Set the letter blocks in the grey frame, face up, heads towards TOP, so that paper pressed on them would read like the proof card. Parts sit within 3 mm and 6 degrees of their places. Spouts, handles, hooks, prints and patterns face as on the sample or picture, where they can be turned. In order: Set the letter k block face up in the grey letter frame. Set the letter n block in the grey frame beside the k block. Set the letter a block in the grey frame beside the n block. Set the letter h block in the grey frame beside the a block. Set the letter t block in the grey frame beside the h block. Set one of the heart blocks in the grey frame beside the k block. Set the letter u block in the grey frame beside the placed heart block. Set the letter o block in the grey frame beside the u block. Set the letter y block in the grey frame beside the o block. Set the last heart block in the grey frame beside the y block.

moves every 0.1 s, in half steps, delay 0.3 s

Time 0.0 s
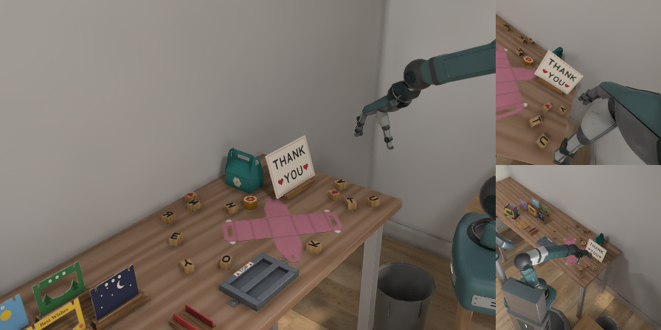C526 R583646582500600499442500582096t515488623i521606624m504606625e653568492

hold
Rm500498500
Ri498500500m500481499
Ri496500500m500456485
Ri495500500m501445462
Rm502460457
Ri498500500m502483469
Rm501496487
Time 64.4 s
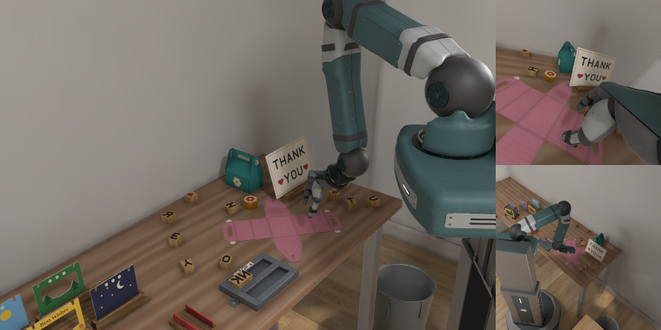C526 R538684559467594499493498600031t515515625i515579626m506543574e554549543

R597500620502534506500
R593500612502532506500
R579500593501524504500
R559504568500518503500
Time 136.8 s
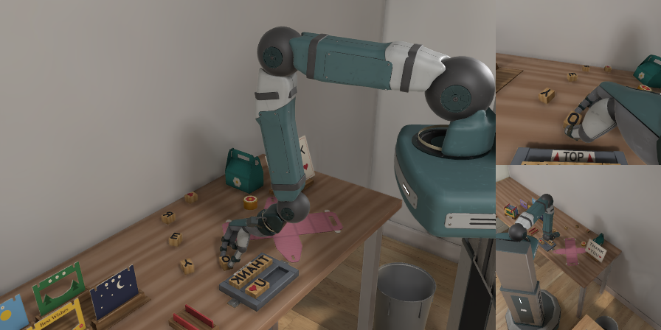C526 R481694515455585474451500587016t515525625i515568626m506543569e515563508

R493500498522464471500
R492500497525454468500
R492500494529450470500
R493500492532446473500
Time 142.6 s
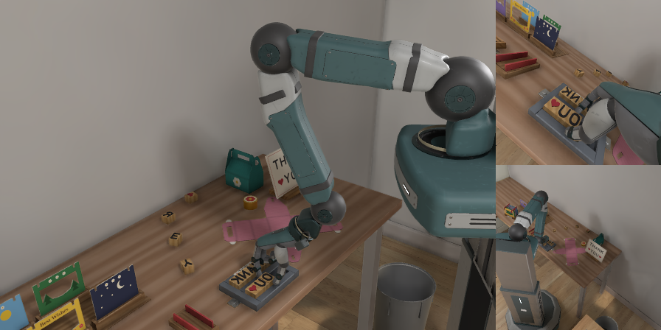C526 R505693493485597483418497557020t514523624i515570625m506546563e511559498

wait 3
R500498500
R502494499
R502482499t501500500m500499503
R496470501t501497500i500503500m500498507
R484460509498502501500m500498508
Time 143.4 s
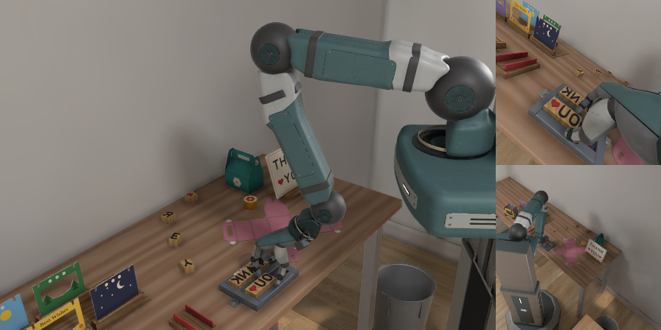C526 R505692493485597483418497557024t514521624i515572626m506546563e511559498

R469460519497506503500t501498500m500500506
R442476534493512504500m500500504
R418492546490518506500
R402500555488520508500m500500502
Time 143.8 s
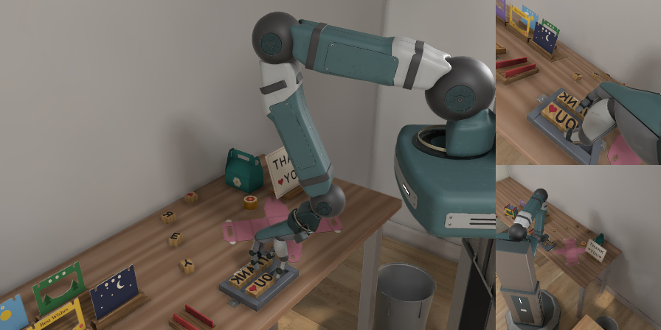C526 R504687494484597483418497558025t514519624i515575626m506543570e512553498

R398500559488520508500
R399500560489520509500
R403500556489518509500
R421500546491516508500
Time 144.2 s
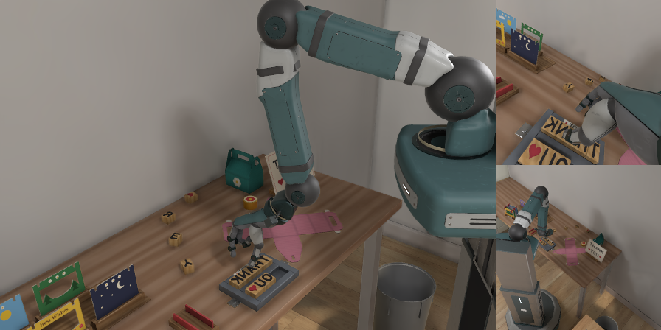C526 R488684502478595479426498567026t515518624i515575626m506543573e515548500

R442502537494512505500
R469510522
R489516509
R500512503
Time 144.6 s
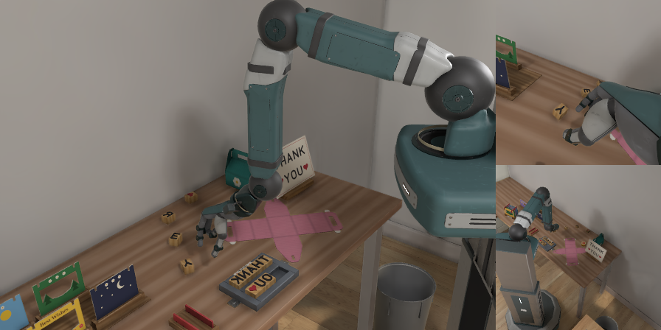C526 R469684512471592475434500575027t515518624i515576626m506544574e515549502

R501504502
hold
hold
hold
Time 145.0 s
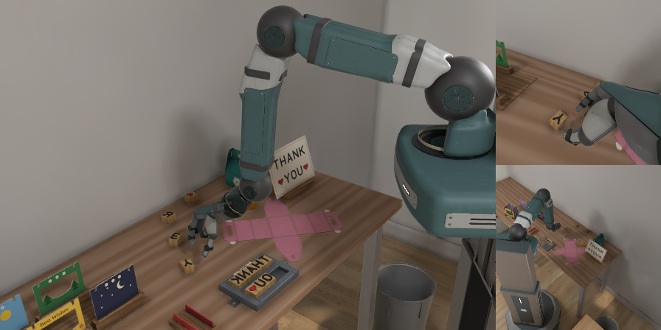C526 R463686516469591474437500578027t515518624i515576626m506544574e515553503

R495500497497504505500
R488502492492510512500
R478504487487516519500
R473510484484518524500t500501500i500499500
R479526484486516520500
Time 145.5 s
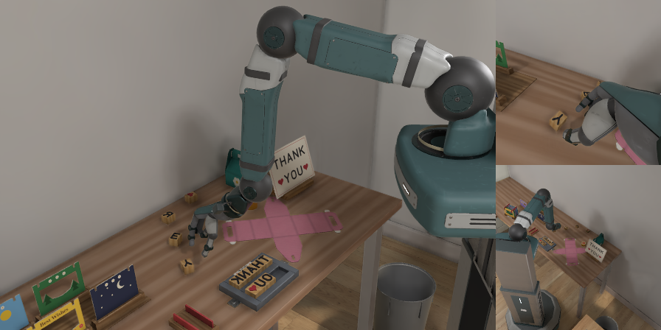C526 R463686516467591474438500579027t515518624i515576626m506544574e514553503

R485538489489510515500
R493538495
R499530498t500506500i500494500
R501516502t500510500
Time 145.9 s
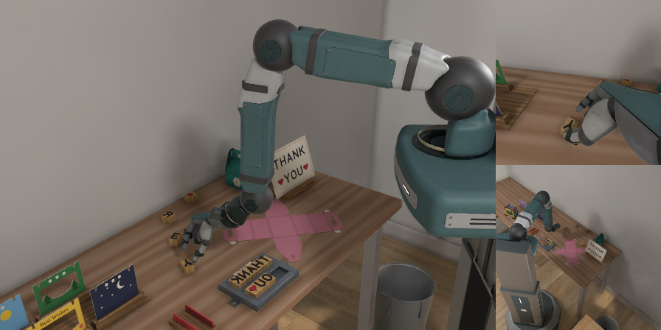C526 R457689512451582470447500585026t515519624i515575626m506544574e512560501

Rt500505500i500493500
Rt500504500i500494500
R500500500t500501499i501496499
Rt500504499i501496499m500500498
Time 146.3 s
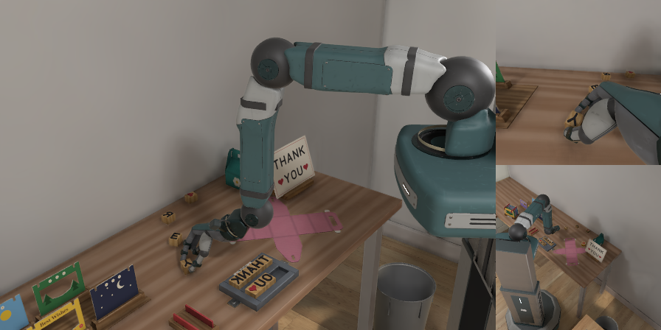C526 R456695512448580469449500586019t515524624i515571626m506544574e511567501

Rt501506499i501495499m500500497
Rm500500497
Rt500505499m500500497
hold
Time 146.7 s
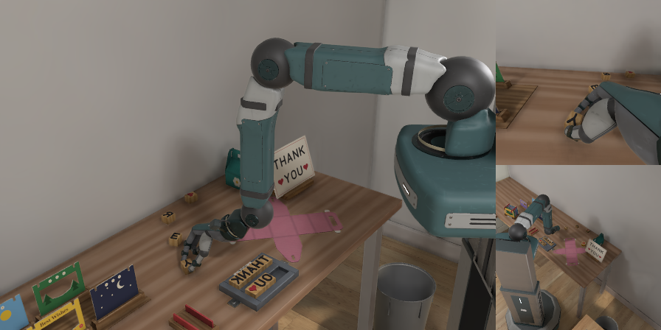C526 R456695512448580469449500586016t515525624i515568626m506544574e511567501

hold
R498500501503496495500
R497500500508490488500
R494498500516478479500m500500499
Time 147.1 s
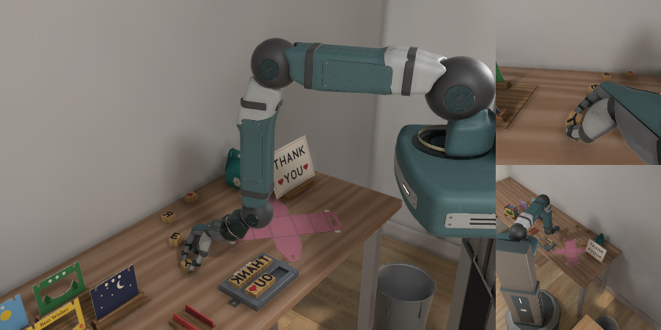C526 R456695512448580469449500586016t515526624i515568626m507544570e511567501

R493498498522468471500
R492498497526462469500
R492498497529456470500
R493500495531452471500
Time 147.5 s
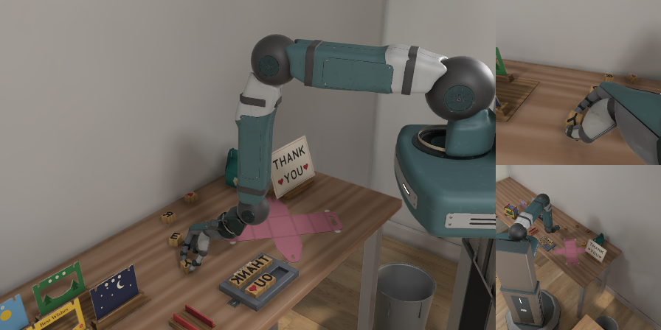C526 R456695512458586470442500582016t515526624i515568626m507544569e511565500

R493500495532450476500
R496500495527458482500
R499502496519470489500
R500502497509484495500
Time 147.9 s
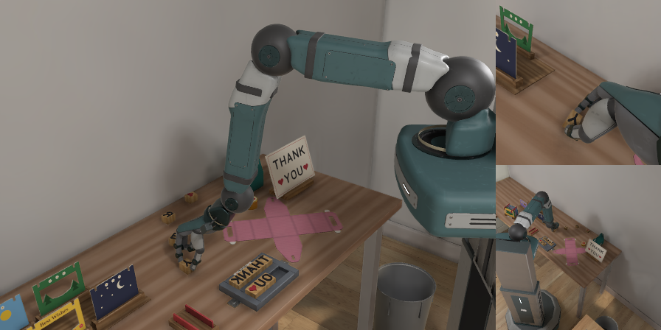C526 R455695512485597481420500560015t516526624i515568626m507544569e511560499

R499500498
R500488500500500500500
R502470499500498497500
R507444496505488490500
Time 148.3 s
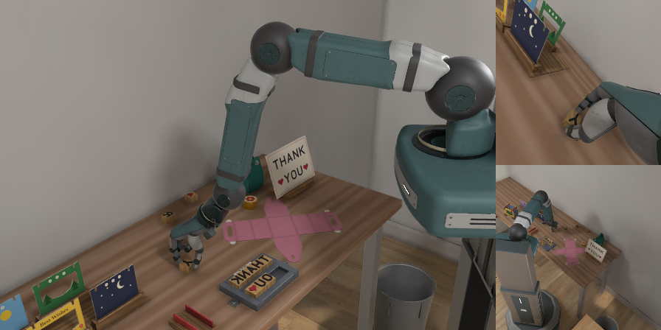C526 R455695511497600494408500540015t516526624i515568626m507544569e511559498

R516426494512474480500
R529434488520452467500
R540454482523434456500
R547480478521422451500
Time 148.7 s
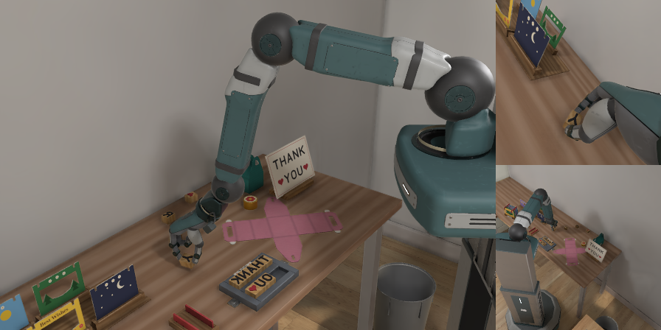C526 R456689511501600496407502537016t515526624i515568626m507544569e512553497

R551494477518416450500
R554502477514412451500t501505500
R557502477507408452500
R558504479502408453500
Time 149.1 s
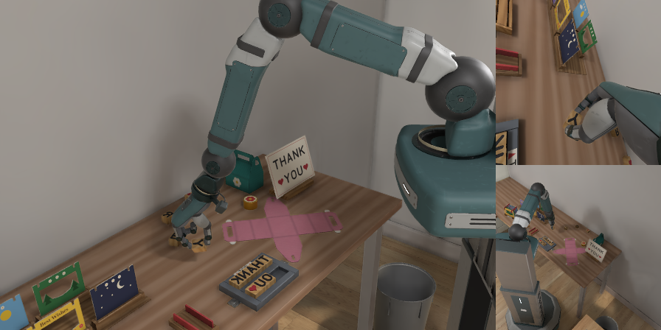C526 R465678509526595517404527496016t515526624i515568626m507544569e515541494

R560504481496408456500
R561502482489408457500
R562500484483408459500
R564500485477412461500
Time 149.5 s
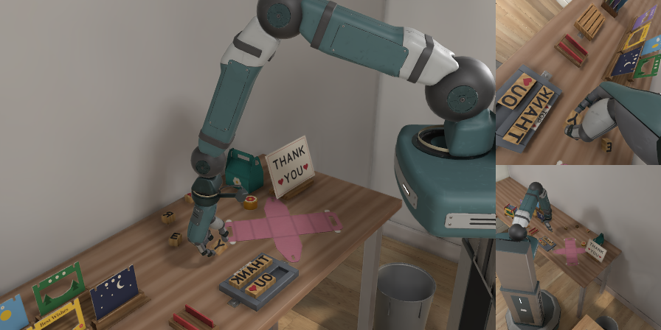C526 R477678505535582545438556445016t515526625i515568626m507544569e514541490

R565500487470414462500
R563500488463416463500
R560500491457420465500
R559500492454428468500
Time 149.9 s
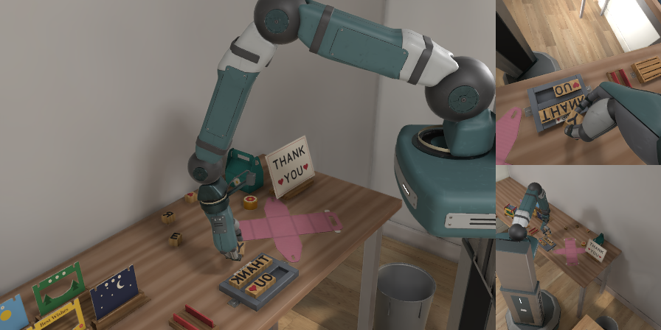C526 R490678502524579556503557418016t515526625i515568626m507544569e513543488

R554504493451436471500
R543520495459452477500
R529536497470470483500
R514538498484484490500
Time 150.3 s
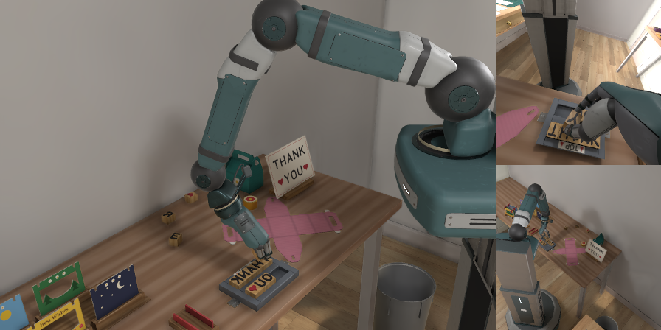C526 R503678500515589542562525425016t515526625i515568626m507544569e512546489

R504530499
R502516499
hold
hold
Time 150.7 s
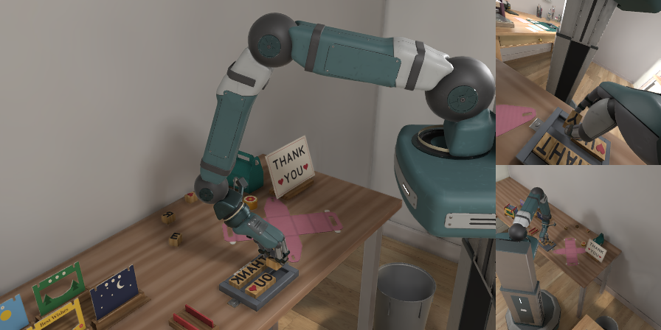C526 R509684499518595525581500441016t515526625i515568626m507544569e510555491

hold
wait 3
R499510498499498498500t502508498i501492498m500500499
R498520494499498496500t502509498i501491498m500500497
R499522496499498496500t502510498i501490498
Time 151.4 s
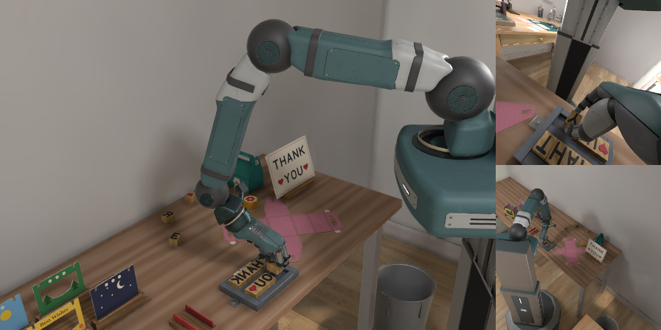C526 R510686498518595525581500441016t515526625i515568626m507544569e510557491

R499516498t501510498m500500497
R500514500m500501497
R500512500
R499512498
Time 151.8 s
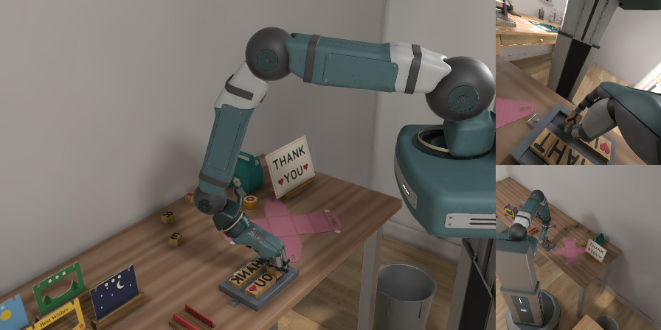C526 R509689498520595524581498442015t516526625i515568626m507544566e509561490

R499512496500498500500
R499508496
R499502498
Rt498510497m500500499
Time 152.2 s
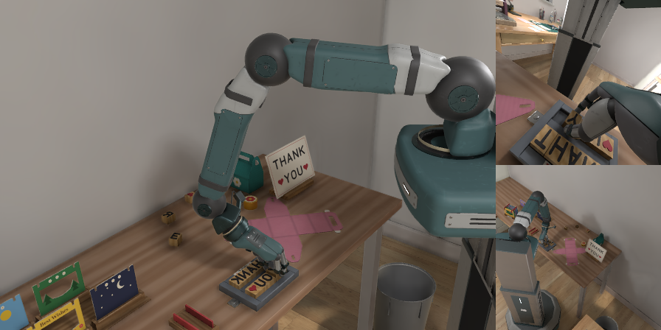C526 R509692498520595524582497442016t517525625i515567626m507545563e508563490

R500502500
hold
hold
R500500500
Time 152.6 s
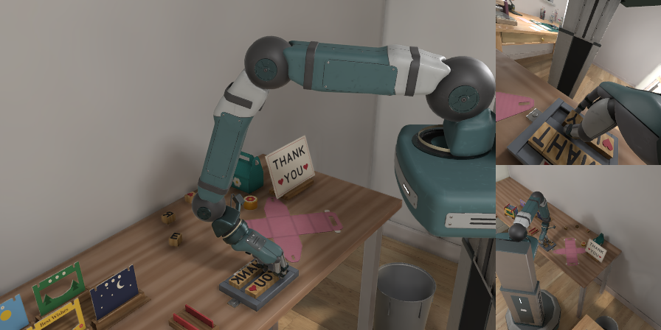C526 R509693497520595524582498443016t518525625i516567626m507545563e508564490

hold
hold
hold
Rt498509498i500493498
Rt499504499i500497499
Rt500499500i500501500
Rt500497500i500503500
Rt500495500i500505500
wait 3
